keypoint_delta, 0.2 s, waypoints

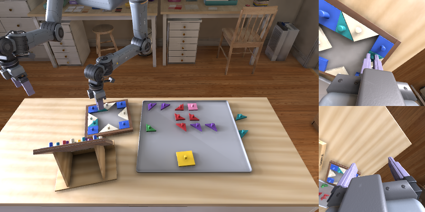R -622 579 734, 0 100 0, -81 0 59, 94. L -321 747 786, -6 100 -4, -53 0 85, 12. Camera 788, -1 69 72, 100 1 0

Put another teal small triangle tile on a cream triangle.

R500500500 L499501502495501507504501493
